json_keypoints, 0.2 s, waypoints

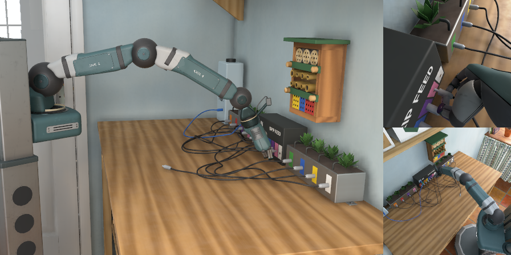R 656 -486 30, 69 18 -70, -41 -70 -59, 0, tips 19 37 105, 18 57 107, 6 45 63. Base. Camera -629 -1430 479, 67 71 -22, 73 -69 2
{"arm": {"points": [572.4, -507.5, 113.5, 659.8, -478.6, 35.8, 651.7, -492.5, 24.1], "thumb": [18.9, 36.8, 105.2], "index": [18.5, 57.4, 107.1], "middle": [5.9, 44.9, 63.0]}, "base": [0.0, 0.0, 0.000]}

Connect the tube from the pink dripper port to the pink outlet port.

{"arm": {"points": [575.0, -508.5, 114.6, 662.5, -479.7, 37.1, 654.4, -493.7, 25.3], "thumb": [21.8, 60.3, 88.4], "index": [24.2, 34.5, 89.4], "middle": [6.0, 45.0, 63.0]}}
